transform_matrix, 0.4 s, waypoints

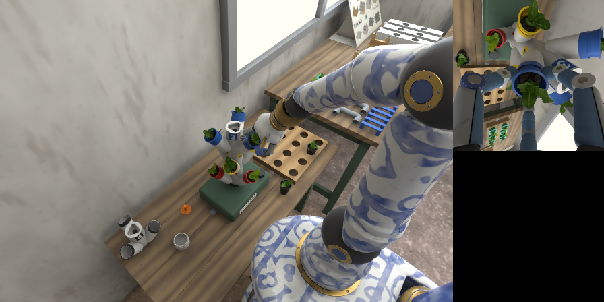R 407 -147 379, 49 -1 -87, 84 -26 47, 39, tips 0 -26 147, 24 15 146, -24 15 146. Base. Camera 104 306 980, 44 -47 -77, -75 -66 -3
matrix: 0.234 0.841 0.488 0.407 0.965 -0.262 -0.011 -0.147 0.119 0.473 -0.873 0.379; gripper: 0.039; thumb: 0.000 -0.026 0.147; index: 0.024 0.015 0.146; middle: -0.024 0.015 0.146
base: 0.000 0.000 0.000

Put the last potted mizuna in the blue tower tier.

matrix: 0.234 0.841 0.488 0.407 0.965 -0.262 -0.010 -0.147 0.120 0.473 -0.873 0.379; gripper: 0.041; thumb: 0.000 -0.027 0.146; index: 0.025 0.016 0.146; middle: -0.025 0.016 0.146
